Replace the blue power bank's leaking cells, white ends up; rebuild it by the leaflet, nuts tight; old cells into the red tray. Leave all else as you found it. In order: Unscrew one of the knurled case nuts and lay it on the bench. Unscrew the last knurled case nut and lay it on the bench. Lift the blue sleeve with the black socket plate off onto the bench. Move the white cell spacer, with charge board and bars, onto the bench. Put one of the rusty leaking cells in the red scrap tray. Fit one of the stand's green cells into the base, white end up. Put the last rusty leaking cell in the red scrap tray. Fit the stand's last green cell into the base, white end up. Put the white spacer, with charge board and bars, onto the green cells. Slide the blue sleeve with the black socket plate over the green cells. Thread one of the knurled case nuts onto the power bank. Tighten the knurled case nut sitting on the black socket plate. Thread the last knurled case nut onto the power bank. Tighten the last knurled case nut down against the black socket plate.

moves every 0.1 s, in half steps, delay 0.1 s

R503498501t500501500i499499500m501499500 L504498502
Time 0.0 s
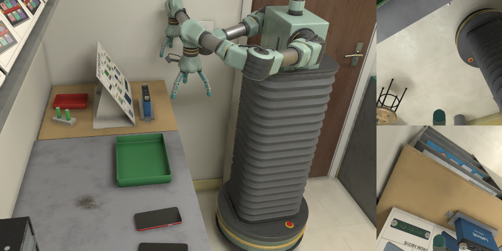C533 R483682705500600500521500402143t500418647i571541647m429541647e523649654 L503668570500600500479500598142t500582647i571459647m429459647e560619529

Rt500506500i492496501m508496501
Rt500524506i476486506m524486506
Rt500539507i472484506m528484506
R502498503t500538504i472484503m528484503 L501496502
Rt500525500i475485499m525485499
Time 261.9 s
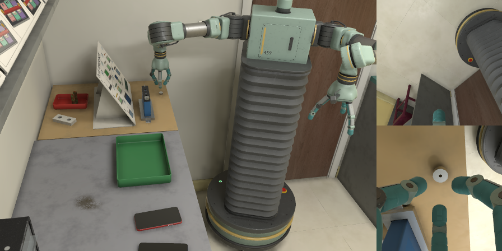C533 R467717677500600500589500455032t500476647i521512647m480512647e473627616 L633668522500600500401500517142t500582647i571459647m429459647e693620558

hold
hold
hold
R506512501
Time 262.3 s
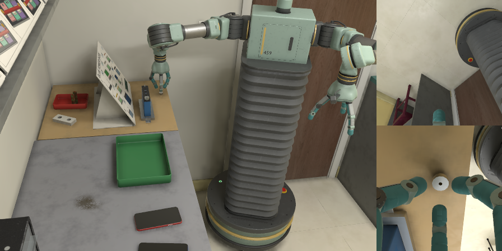C533 R467721677500600500593500463032t500476647i521512647m480512647e472629617 L633668522500600500401500517142t500582647i571459647m429459647e693620558

R507528500
R507538500
R504538500
R504524502501500502500
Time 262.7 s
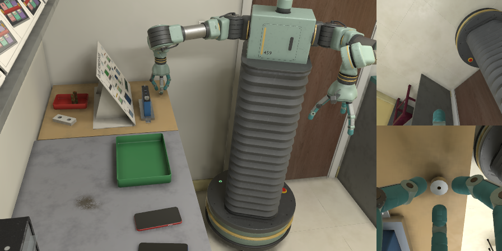C533 R468725677500600500593500463032t500476647i521512647m480512647e472632617 L633668522500600500401500517142t500582647i571459647m429459647e693620558

R503512501
hold
hold
hold
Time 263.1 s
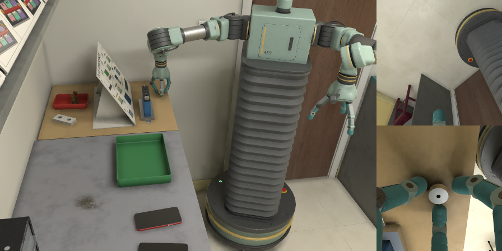C533 R468728677500600500593500463032t500476647i521512647m480512647e472634617 L633668522500600500401500517142t500582647i571459647m429459647e693620558

Rt500505500i496498500m503498500
Rm504497500
Rt500505500i496498500m504497500
Rt500505500i496498500m504497500
Rt500505500i496498500m504497500
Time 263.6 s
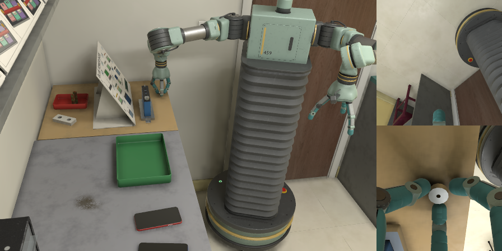C533 R468728677500600500593500463024t500481647i518510647m483510647e472634617 L633668522500600500401500517142t500582647i571459647m429459647e693620558

Rt500505500i496498500m505498500
Rt500501499i499499499m502499499
Rt500504498i495497497m506497497
Rt500508496i491494495m509494495
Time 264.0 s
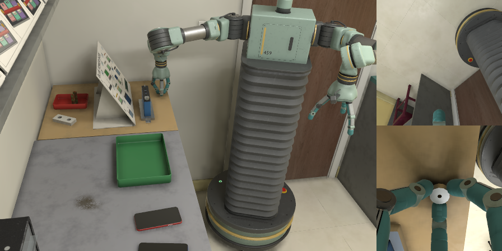C533 R468728677500600500593500463019t500484647i515509647m485509648e472634617 L633668522500600500401500517142t500582647i571459647m429459647e693620558

Rt500510495i489493494m511493493
Rm511493494
Rt500509496i490494495
Rm509493495
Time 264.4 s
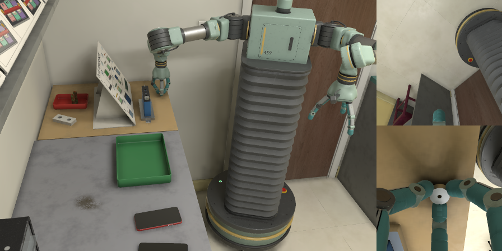C533 R468728677500600500593500463017t500485646i515508646m486508646e472634617 L633668522500600500401500517142t500582647i571459647m429459647e693620558

hold
hold
R502488503
R502478503
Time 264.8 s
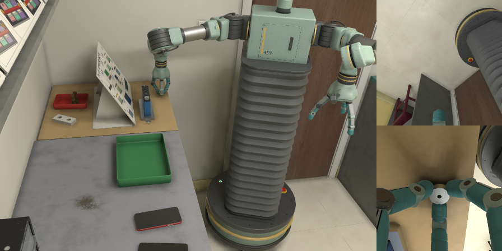C533 R468728677500600500593500463017t500484647i514508646m486508646e472634617 L633668522500600500401500517142t500582647i571459647m429459647e693620558

R501462502500496500500
R503448501500492500500
R501426497500480500500e511442484
R497408492500470500500e518432477
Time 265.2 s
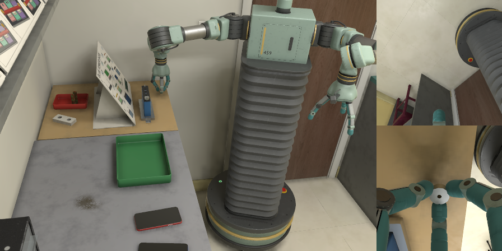C533 R468724677500600500594500465017t500484647i514508646m486508646e472631616 L633668522500600500401500517142t500582647i571459647m429459647e693620558

R489402483500462500500e526426470
R482406476500458500500
R474420462500454500500
R465434451500454500500
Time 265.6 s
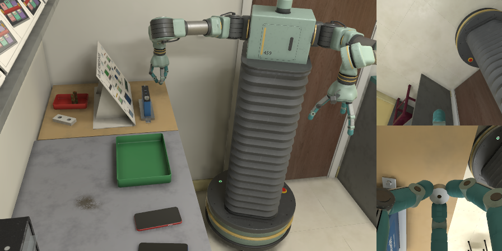C533 R466709675500600500599501483017t500484647i514508646m486508646e475620613 L633668522500600500401500517142t500582647i571459647m429459647e693620558

R458448441499454498500
R453454437499454498500
R453458437500454500500
R455460436500454500500
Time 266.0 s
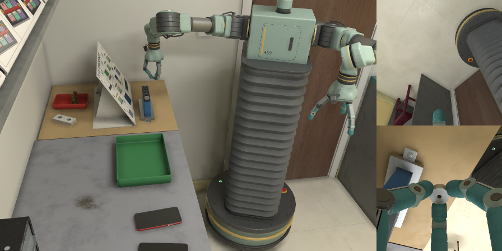C533 R459699666500600500600500509017t500484647i514508646m486508646e481612607 L633668522500600500401500517142t500582647i571459647m429459647e693620558

R459468443500454500500
R463476450498454501500
R474492462498456501500
R481502474498456501500
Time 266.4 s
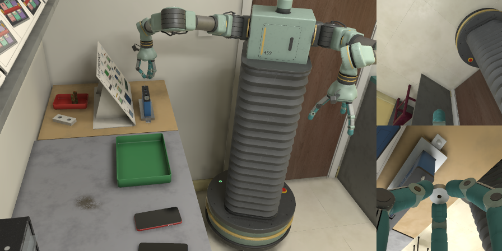C533 R452694656500600500594500535017t500484647i514508646m486508646e486607602 L633668522500600500401500517142t500582647i571459647m429459647e693620558

R490512485500462500500
R496514493500470500500
R499510498500482500500
hold
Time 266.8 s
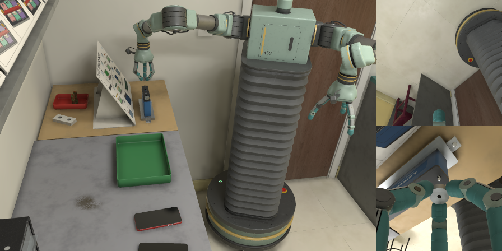C533 R449696652500600500583500555017t500484647i514508646m486508646e487606602 L633668522500600500401500517142t500582647i571459647m429459647e693620558

hold
hold
R507504503499500503500
R507512503
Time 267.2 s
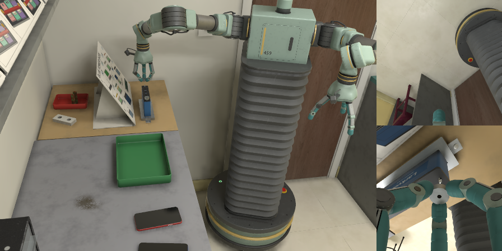C533 R449697652500600500581500558017t500484647i514508646m486508646e486606602 L633668522500600500401500517142t500582647i571459647m429459647e693620558

R507520503499500503500i491493495m508492495
R504522502498500504500
R504520502
R504514502
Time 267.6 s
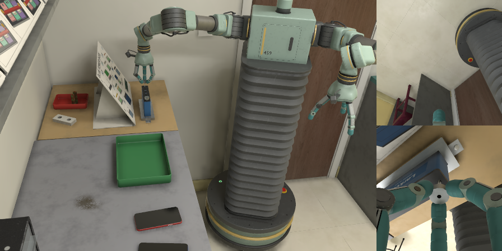C533 R449700652499600500581501558017t500484647i514508646m486507646e486608602 L633668522500600500401500517142t500582647i571459647m429459647e693620558

R504508502
hold
hold
hold
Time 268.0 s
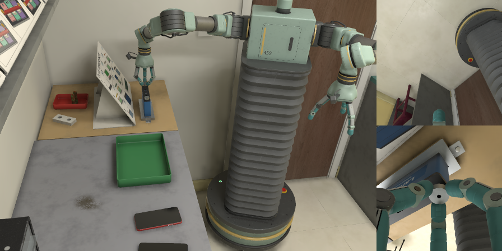C533 R450702652498600499581502558017t500484647i514508646m486507646e485610602 L633668522500600500401500517142t500582647i571459647m429459647e693620558

R502500503
R501502502
R501504502
R503504501498506501500
R504502502498544501500
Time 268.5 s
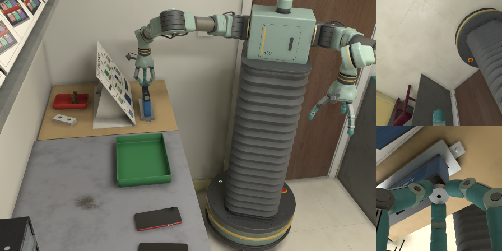C533 R449703652498600499581502558017t500484647i514508646m486507646e485610602 L633668522500600500401500517142t500582647i571459647m429459647e693620558

R504498502497590499500
R504496502497624499500
R501496502496638498500
R501498502496642498500
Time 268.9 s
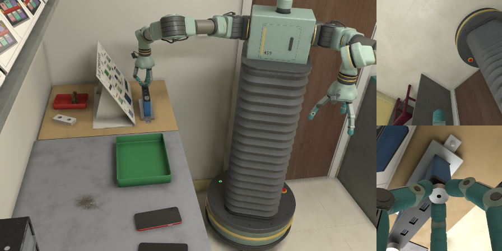C533 R450703652497600499599503514017t500484647i515507646m486507646e486614600 L633668522500600500401500517142t500582647i571459647m429459647e693620558

R501498502496644498500
R502496503496644498500
R502496503496644498500
R502496503496646498500
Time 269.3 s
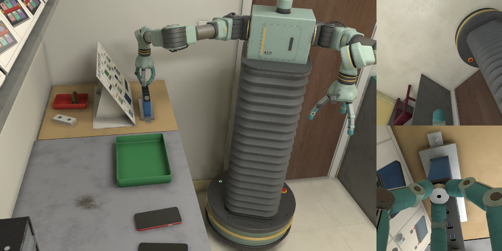C533 R449703652498600499578501438017t500484647i515507646m486507646e487623597 L633668522500600500401500517142t500582647i571459647m429459647e693620558

R502498503496646498500e510552489
R502496503497646499500t500510495m509494495
R502496503497644499500
R502496503497644499500
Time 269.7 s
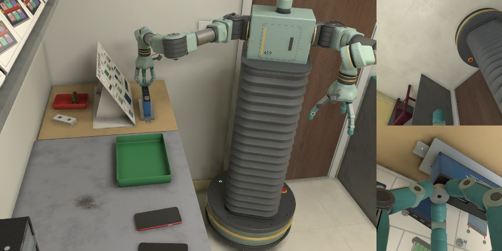C533 R449703652498600499508499400017t500484646i515508646m486508646e488632596 L633668522500600500401500517142t500582647i571459647m429459647e693620558

R502496503494644499500
R502496503494644499500
R504496502494644499500i490494495m508492495
R504496502496644498500e510552501
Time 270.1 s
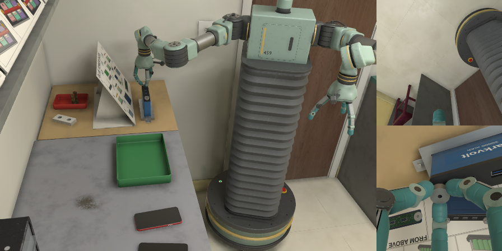C533 R449703652498600499433497426017t500485646i515508646m486508646e489641595 L633668522500600500401500517142t500582647i571459647m429459647e693620558

R504496502496644498500
R504496502496644498500
R504496502497646499500
R504496502497646499500
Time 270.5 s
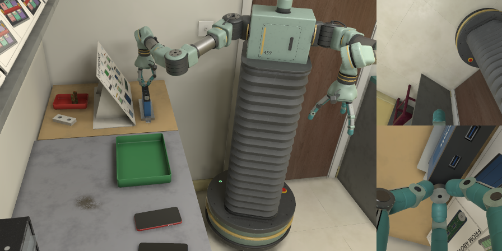C533 R450703652498600499400498499017t500485646i515508646m486508646e490649596 L633668522500600500401500517142t500582647i571459647m429459647e693620558

R504496502497644499500e509552511
R504496502494644499500
R502496503494644499500i489495495
R502496503494646499500
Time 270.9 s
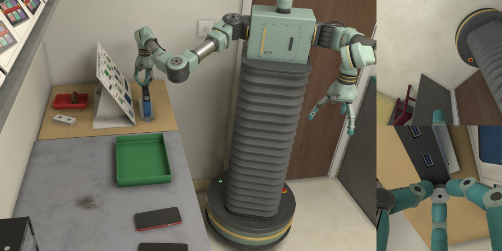C533 R450703652498600499431499572017t500485646i515508646m486508646e491658598 L633668522500600500401500517142t500582647i571459647m429459647e693620558

R502496503497644499500
R504496502497644499500
R504496502497636499500
R502496503497600499500
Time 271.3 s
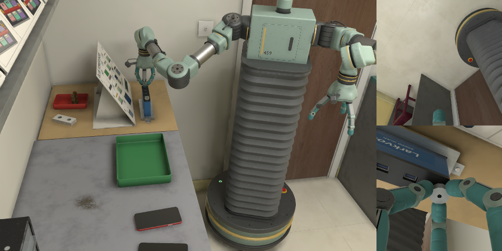C533 R450703652498600499505501600017t500484646i515508646m486508646e492667602 L633668522500600500401500517142t500582647i571459647m429459647e693620558

R501496502
hold
hold
hold
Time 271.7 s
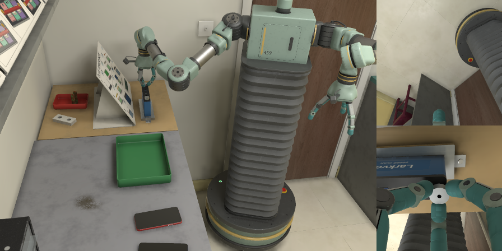C533 R450703652498600499538502592017t500484646i514508646m486507646e492671604 L633668522500600500401500517142t500582647i571459647m429459647e693620558

hold
R502496503500488500500t500505498i495497498m504496498
R502494503500470500500t500499500i500499500m501500500
R501494502501432502500t500498500i501501500m499501500
R501496502501396502500t500498500i503501500m498502500
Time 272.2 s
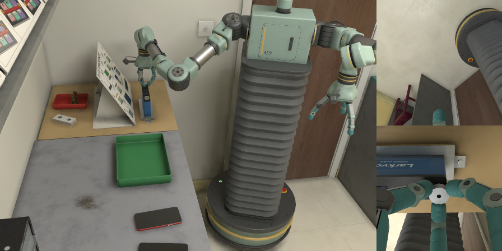C533 R450703652498600499533502595018t500483647i515508646m485507646e492670604 L633668522500600500401500517142t500582647i571459647m429459647e693620558

R501496502504370502500t500497500i503502500m497502500
R503496501504360502500i504502500m497502500e500452474
R503496501504356502500i502501500
R503496501504354502500t500498500i501501500m498501500
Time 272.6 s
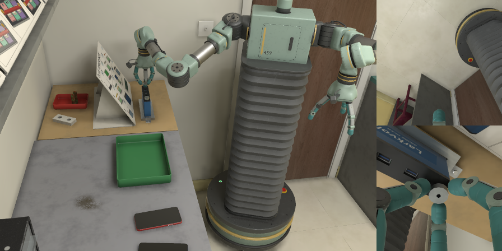C533 R449703652498600499469500595025t500480647i518510647m483510647e492664601 L633668522500600500401500517142t500582647i571459647m429459647e693620558

R502498503504354502500m499501500
R502496503504354502500m499501500
R502498503504354502500i501500500
R501496502504354502500e500442481
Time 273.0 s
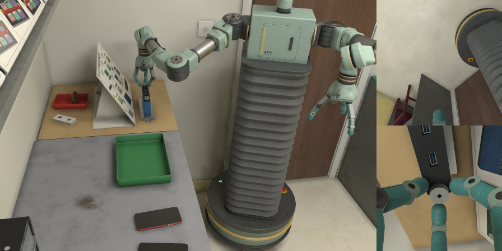C533 R450703652498600499409498542028t500478647i519511647m481511647e491655598 L633668522500600500401500517142t500582647i571459647m429459647e693620558

R503496501504354502500
R503496501504354502500
R503496501504354502500
R501498502504354502500
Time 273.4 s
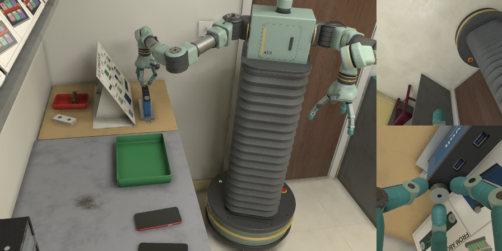C533 R449703652497600498408497461029t500478647i519511647m481511647e490645596 L633668522500600500401500517142t500582647i571459647m429459647e693620558

R501496502504354502500
R502496503504354502500
R504496502504354502500
R504496502504354502500
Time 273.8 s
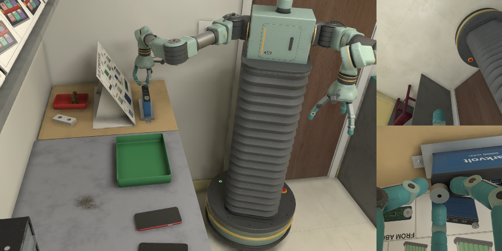C533 R449703652497600498466497406029t500478647i519511647m481511647e488637596 L633668522500600500401500517142t500582647i571459647m429459647e693620558

R503498501504354502500e498446501
R501498502504354502500
R501496502504354502500
R501498502504354502500
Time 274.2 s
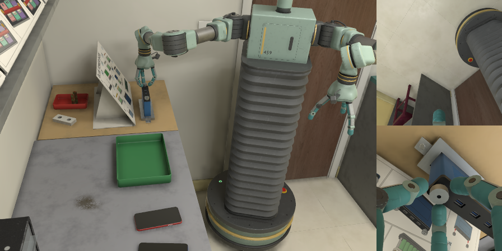C533 R449703652498600498546499411029t500478647i520511647m481511647e487628597 L633668522500600500401500517142t500582647i571459647m429459647e693619558

R504496502504354502500
R504496502504354502500
R504496502504354502500
R504498502504354502500e496450519
